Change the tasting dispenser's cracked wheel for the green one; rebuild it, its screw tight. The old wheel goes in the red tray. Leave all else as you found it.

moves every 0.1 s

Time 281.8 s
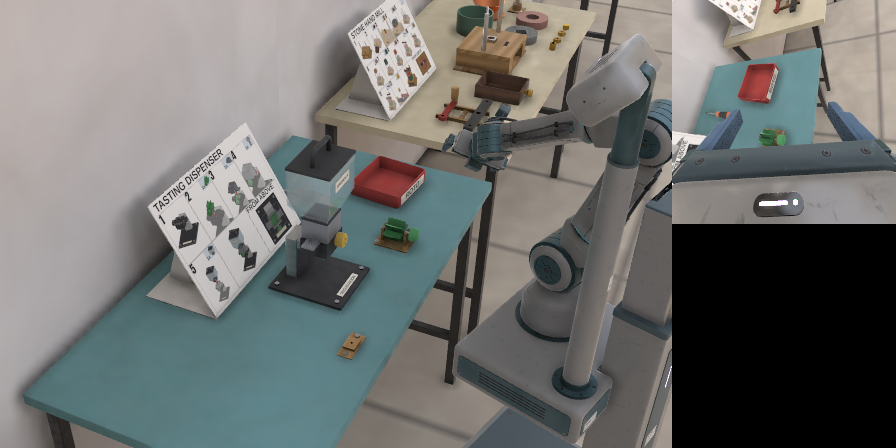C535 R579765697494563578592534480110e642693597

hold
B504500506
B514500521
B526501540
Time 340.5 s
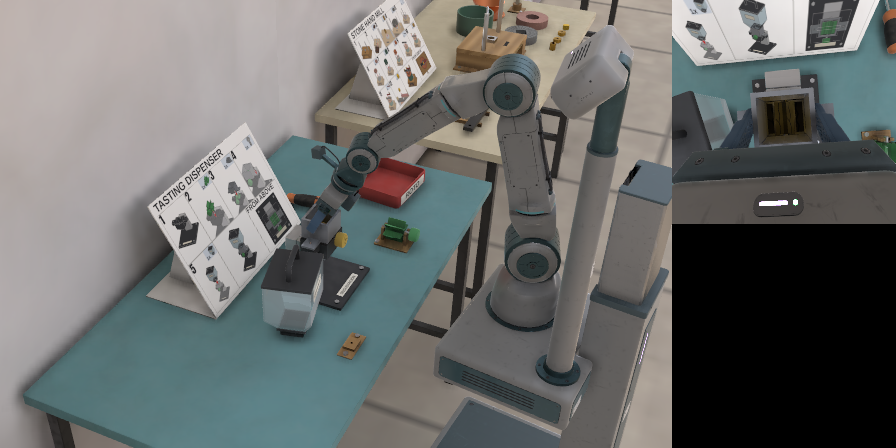C535 R492792671458589520543500590072e585689636

R501493500
hold
hold
hold
R500499500
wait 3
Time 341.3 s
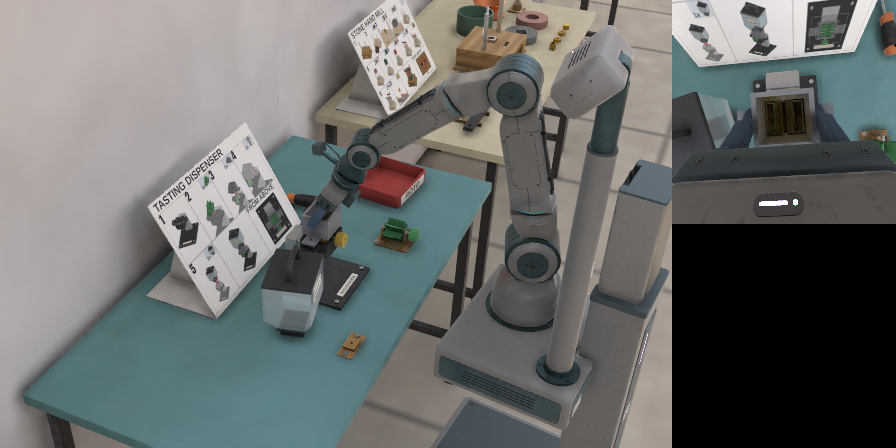C535 R492790671458589520543500590072e586689635

R500493500
R500484500
R501474502500501500500
R502469506500502500500
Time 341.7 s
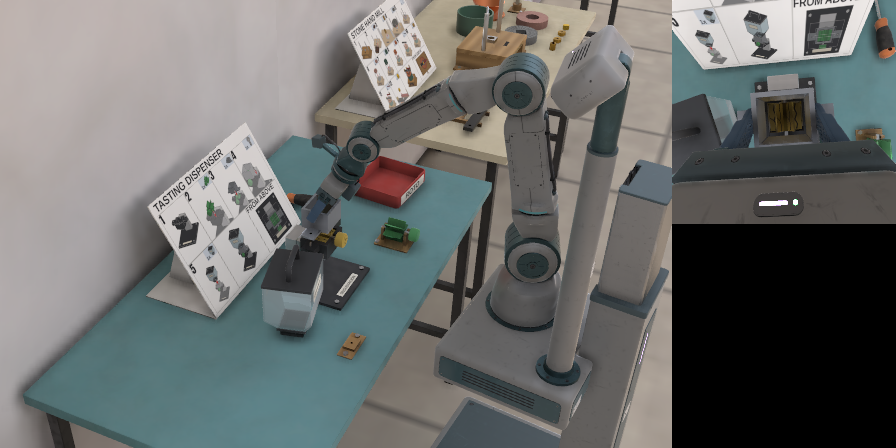C535 R492784671458588521544500590072e589688635

R504466518500506500500
R507469532500510500500
R510481545500513500500
R512496554500516500500
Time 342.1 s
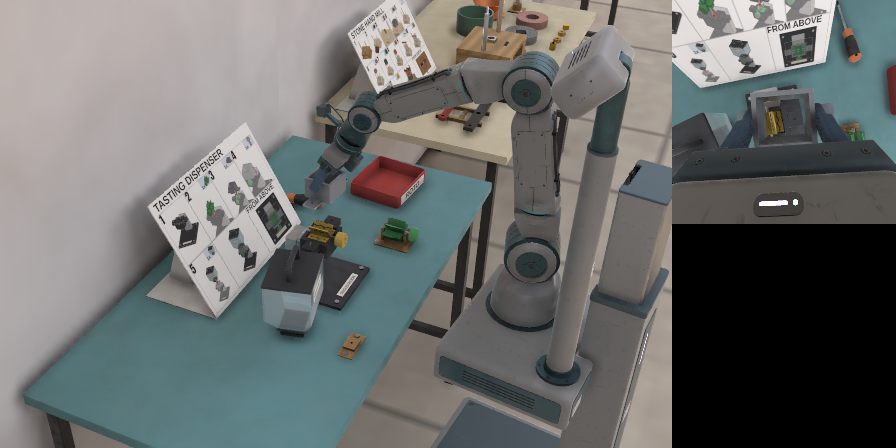C535 R495772684461588526556500583072e593688635

R512515554500515500500
R512531550500513500500e474506509
R512542543500512500500
R511546536501511500500
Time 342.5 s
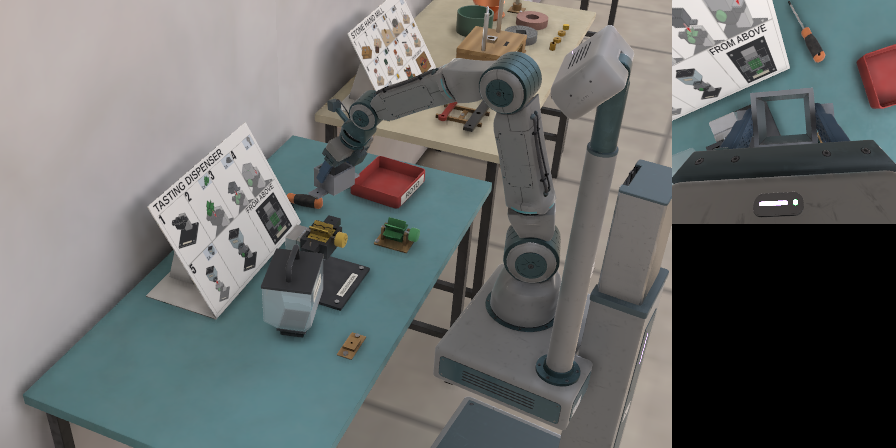C535 R501783705468589533571500570072e582690640

R512550533501510500500e472511522
R511552528501508500500e475513529
R510552524500507500500e475515530
R509550519500506500500e474516527
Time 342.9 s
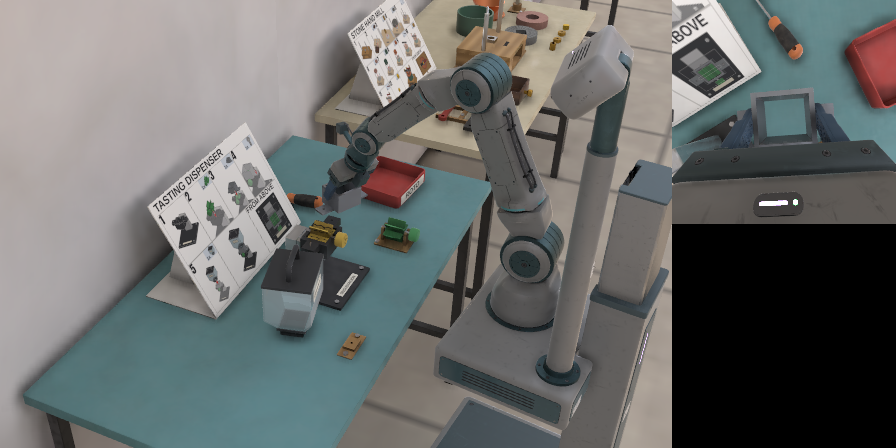C535 R506805718473589537580499560072e571696651

R506544514500504500500e475516521
R504538508500503500500e477516514
R502531503e480514509
R501524500e483512506
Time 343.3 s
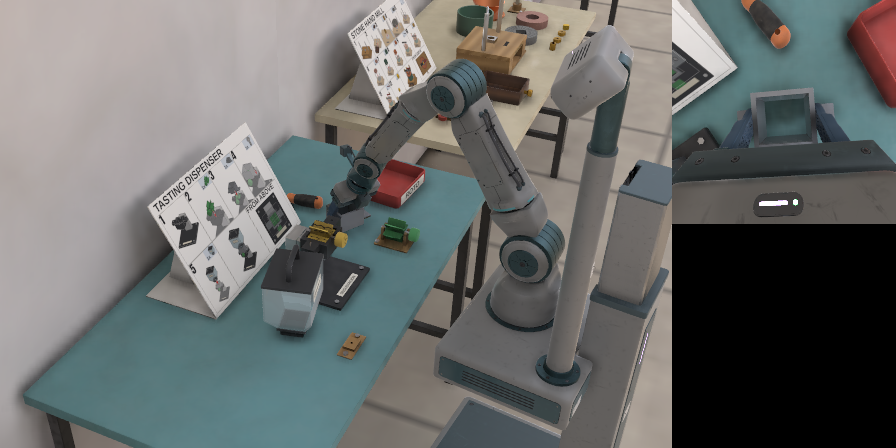C535 R507823722474589539583499556072e560703658

R500517500e487508503
R500511500
R500506500
hold
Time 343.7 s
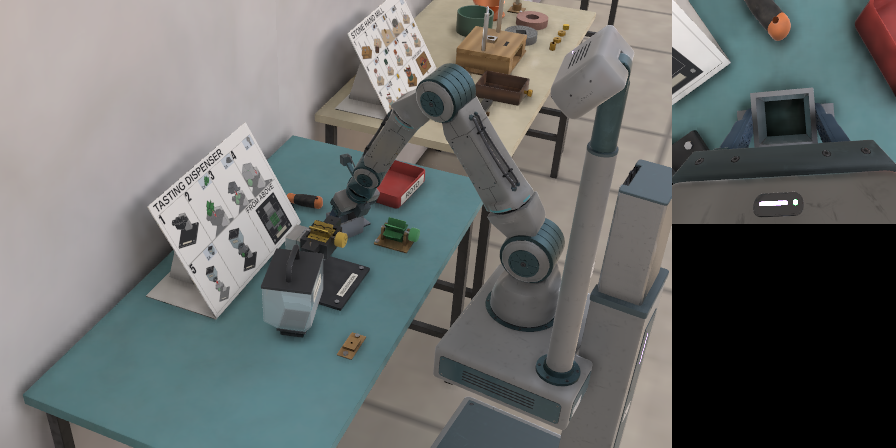C535 R507828722474588539583499556072e556705659

hold
R500502500500500500512
hold
R500501500
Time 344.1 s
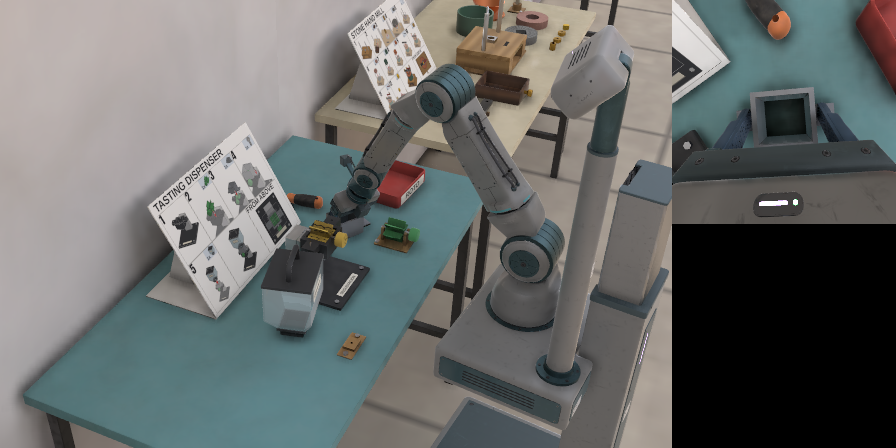C535 R507828722474588539583499556084e556705659

hold
hold
hold
R502493497
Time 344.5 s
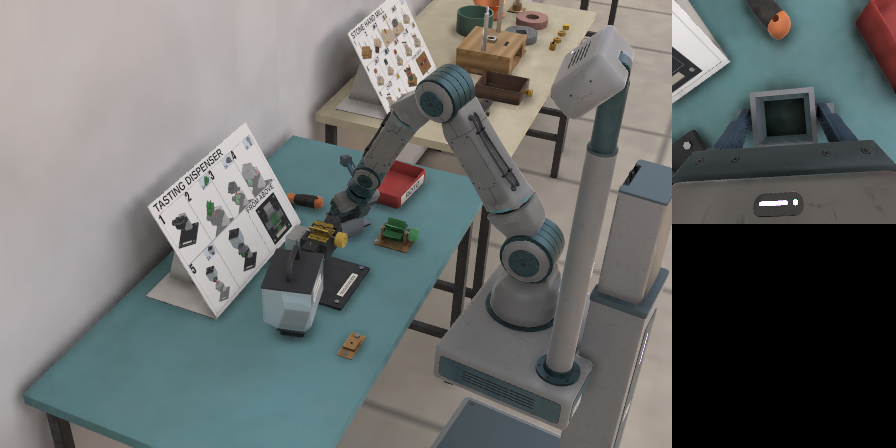C535 R507828722474588539583499556084e556705659

R505485493
R508474488
R510466484500499500472
R510460480499498500500
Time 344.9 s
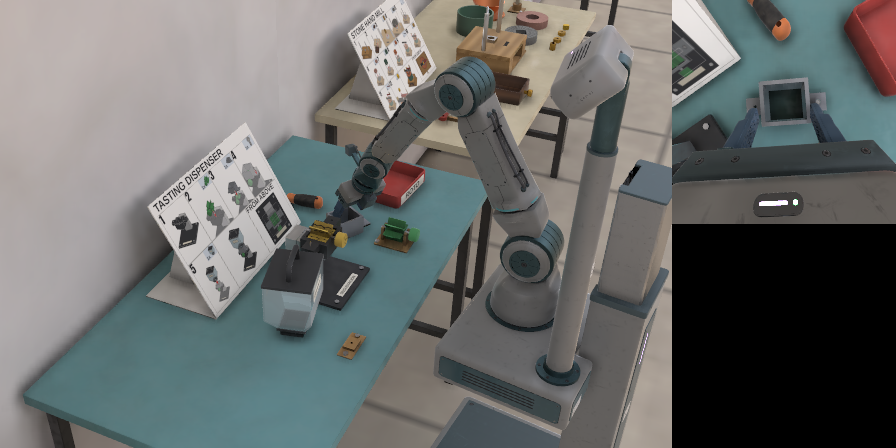C535 R511816716473588539582500557056e565699653

R510458475499496499500
R509456469499493499500
R507453463499490499500
R505454459499488499500
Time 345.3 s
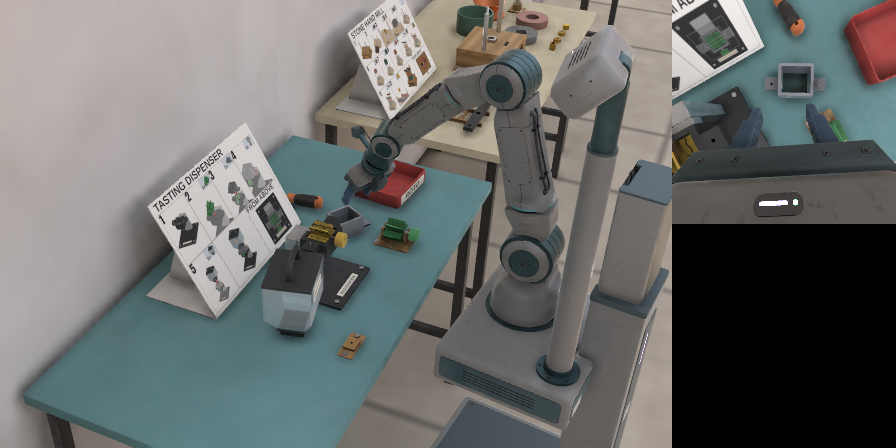C535 R515796702470589535575499566056e585690643

R501457454499487499500
R496464448499485499500
R494472444499484499500
R495487442499483498500
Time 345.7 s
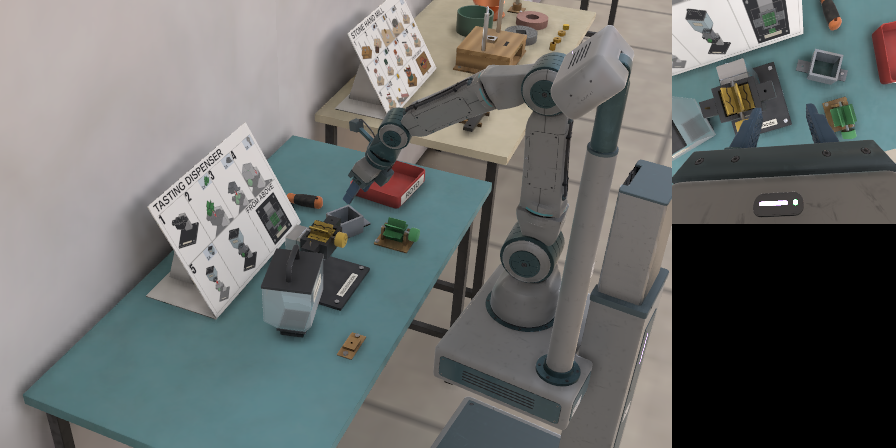C535 R513782680464590527559499581056e602687632

R496501442498484498500
R495515454498487499500
R494524470499491500500
R493525486
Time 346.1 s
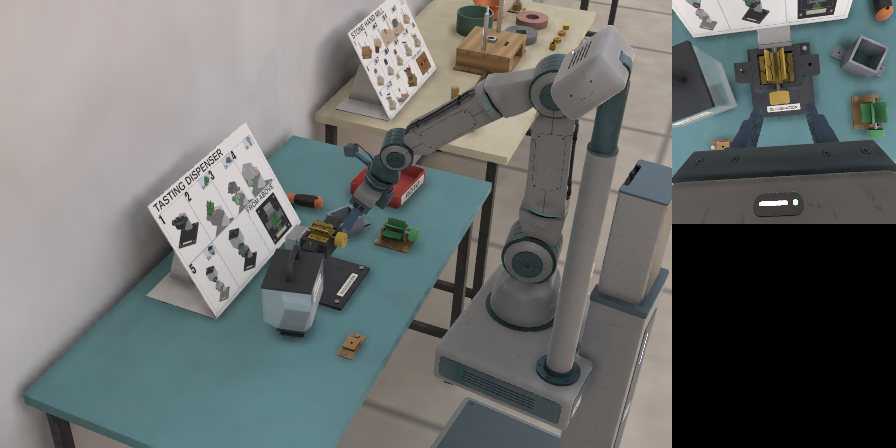C535 R511789663462590519544499590056e604687630

R493519496499498500500
R496510500
hold
hold
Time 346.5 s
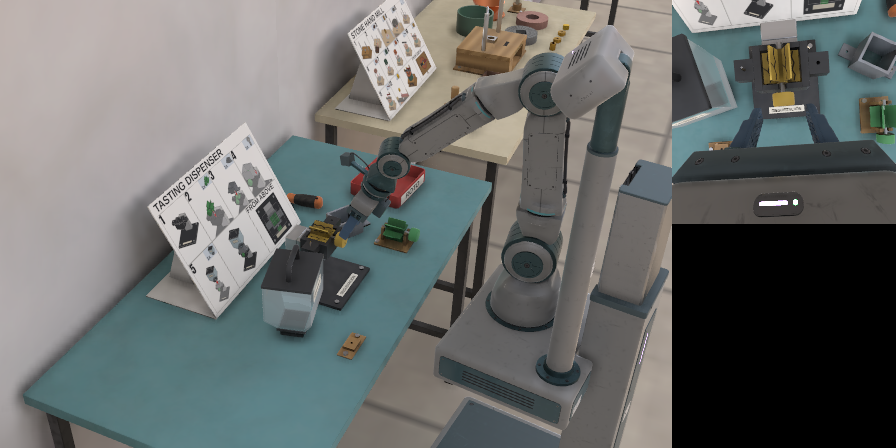C535 R510793663462591518543500590056e600687632

hold
R496506501
R493513503
R491519504
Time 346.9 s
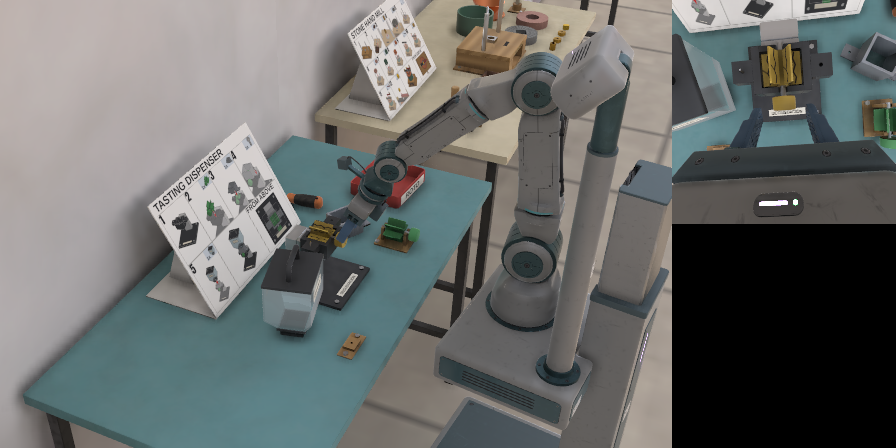C535 R508796664462591518543500590056e597687633

R491521505
R492519504
R494515503
R497508502
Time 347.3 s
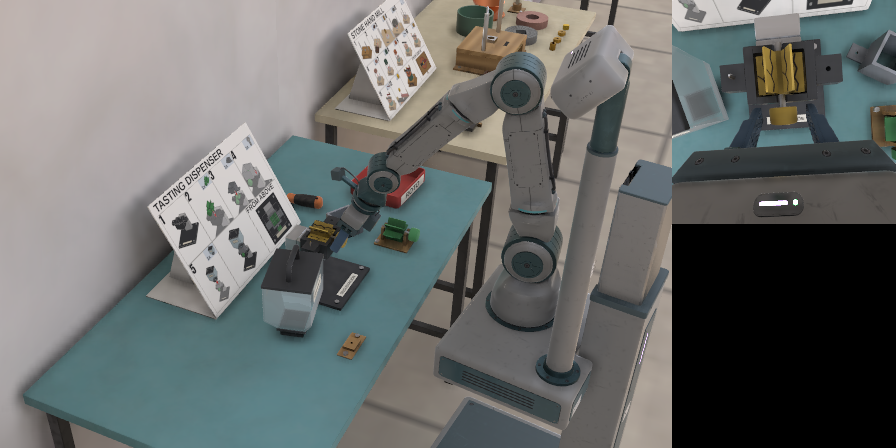C535 R505804665462591518543500590056e588688637

hold
hold
R500500500500500500460
R500500500500500500460
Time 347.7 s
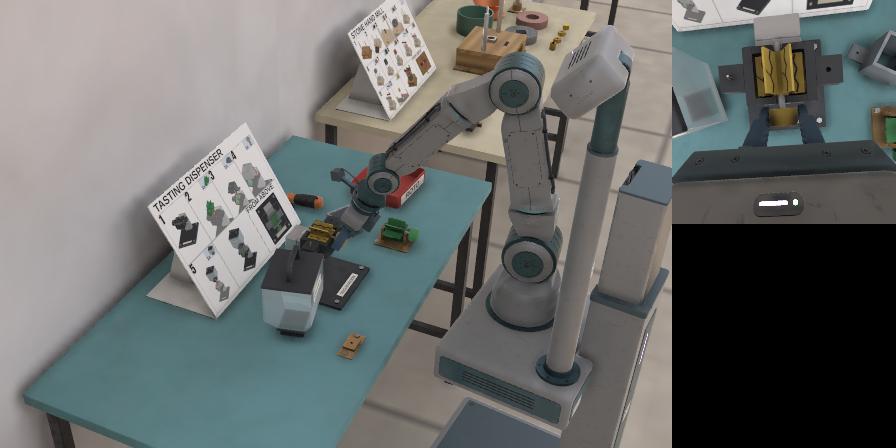C535 R504804665462591518543500590033e587689637

R500500500500500500465
hold
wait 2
R500492500
R500483500
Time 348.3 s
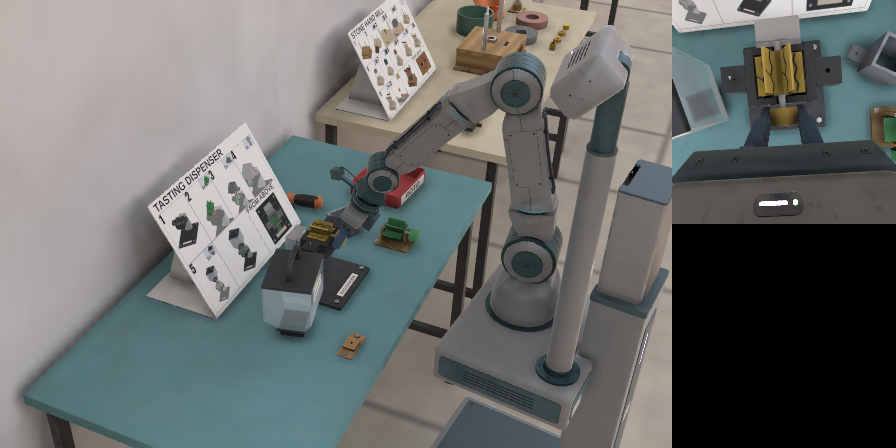C535 R504802665462591518543500590033e588688637

R501474500
R501469503500501500500
R505472515500506500500
R510480530500511500500
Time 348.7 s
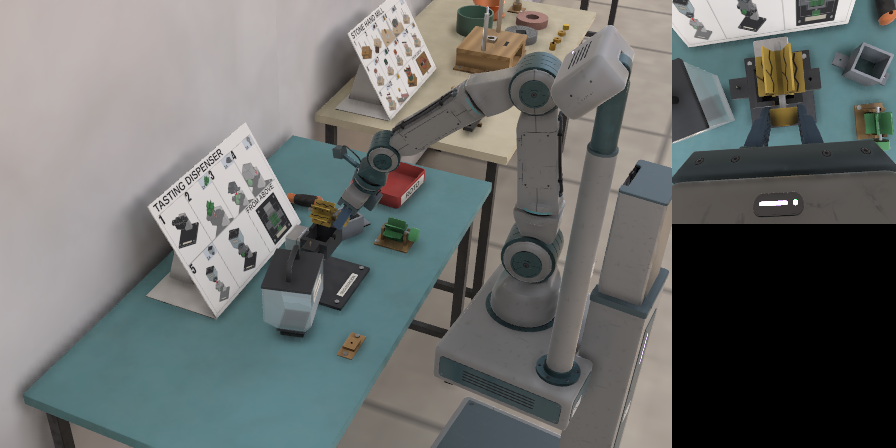C535 R506790670463591520549500587033e596687634

R515490545500516500500
R518497555500519500500
R520503559500520500500
R521506560501521500500
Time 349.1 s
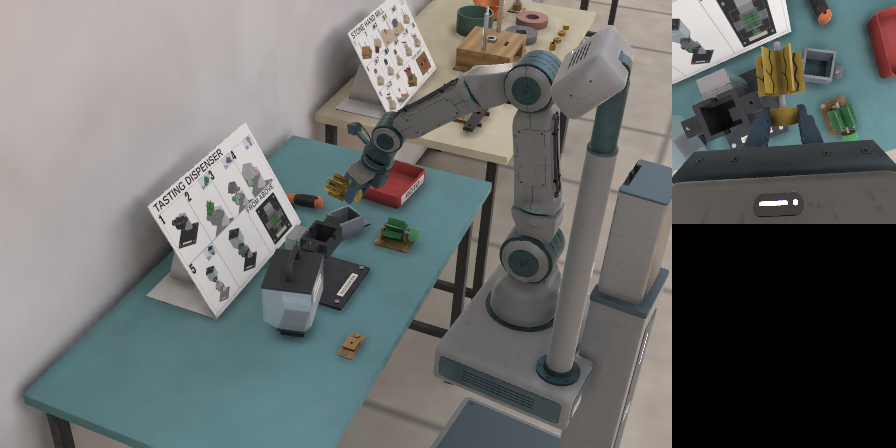C535 R514790693470591530571501570033e595687636

R522508559501520500500
R522510559500519500500
R522512558500519500500
R522514557501518500500e477508520
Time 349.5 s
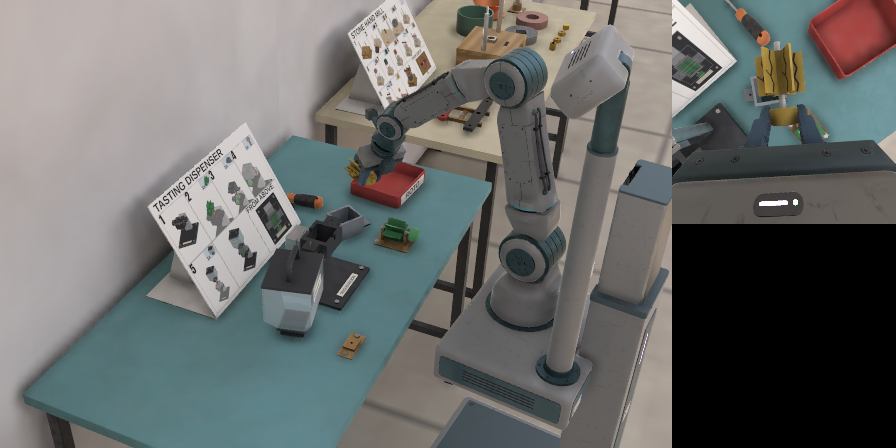C535 R524794718480591537588501547033e588689645

R522515556501516500500
R521516556501515500500
R522516557500515500500
R521517555500514500500
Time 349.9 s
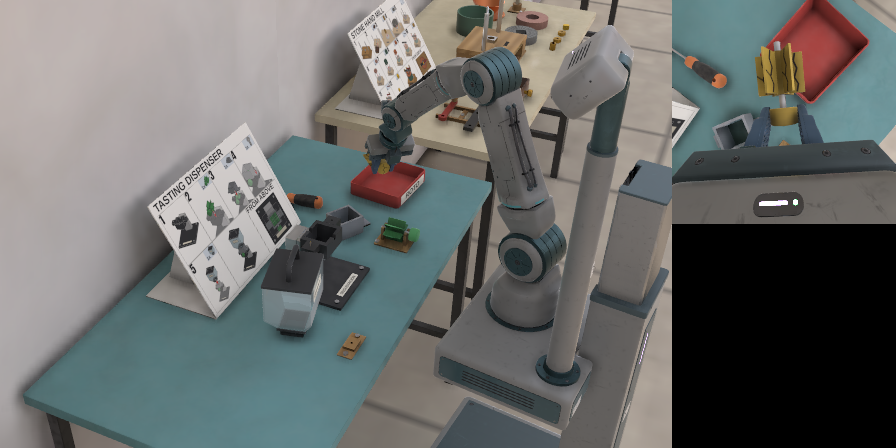C535 R533801742489591540597500526033e578694656

R521517554501513500500
R520518552501512500500
R516520542501510501500
R511523529501507501500
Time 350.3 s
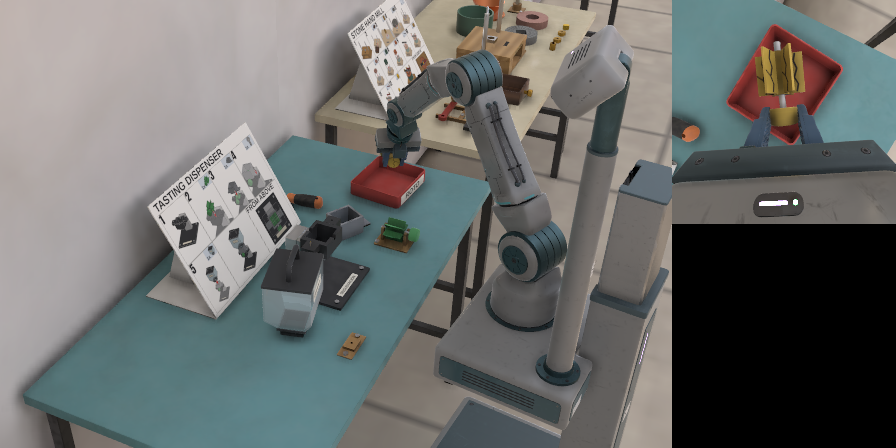C535 R541810762496591542600501509033e572703671

R505521515501503500500
R501517505e490509508
R500509500500500500500
hold
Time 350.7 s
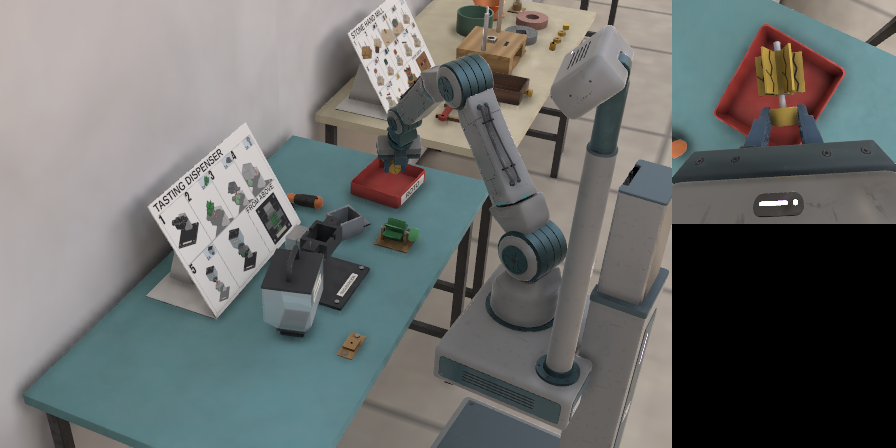C535 R542816765497591542600500508033e568707676

R500500499
hold
R499501500
R499505499
R498510498
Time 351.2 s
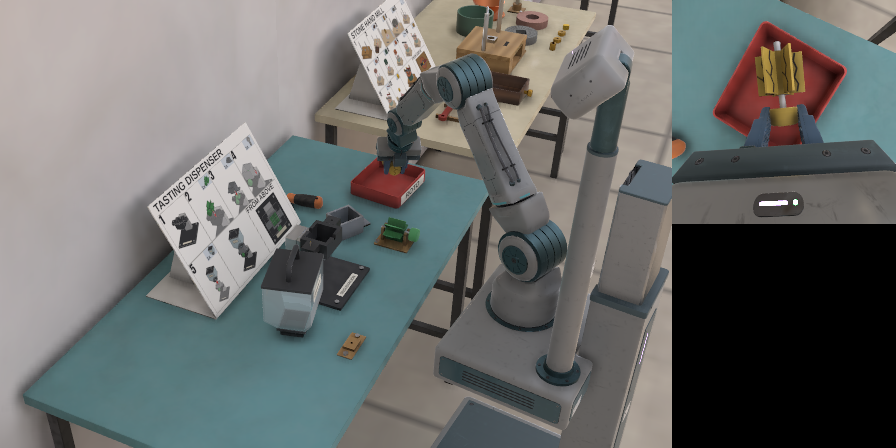C535 R542818764496591542600500508033e568707677

R497517498
R496521498
R496521498
R497517498
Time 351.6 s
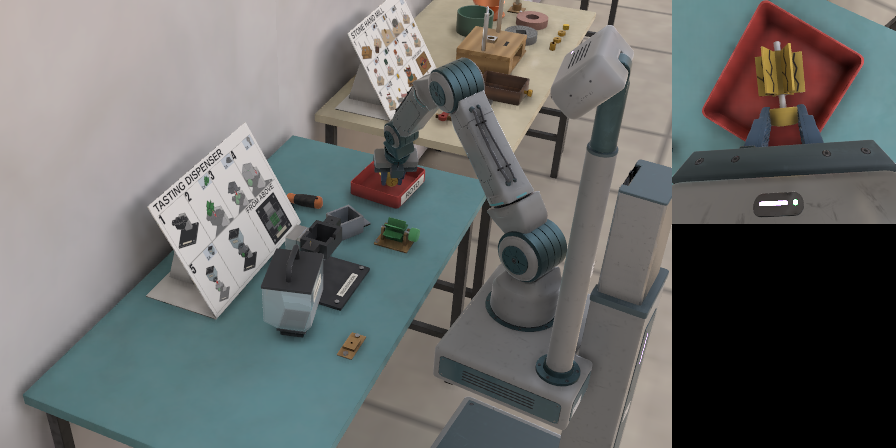C535 R540826763496591542600500508033e565711679

R499512499
R500509499
hold
R500501500
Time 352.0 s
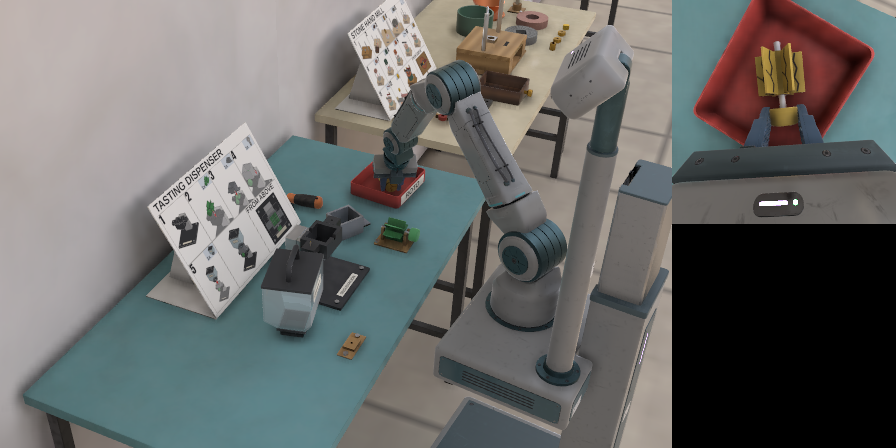C535 R540829763496591542600500508033e563713681

hold
hold
R500500500500500500518
hold
hold
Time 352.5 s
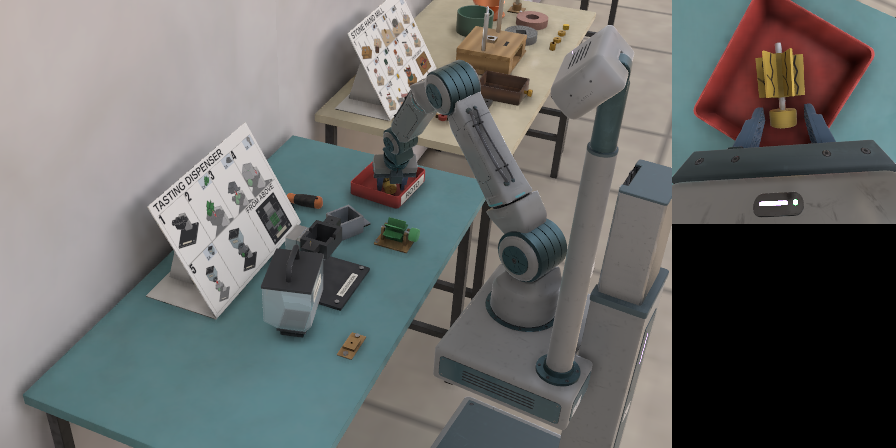C535 R540829763496591542600500508051e563713681

hold
hold
hold
R500495498
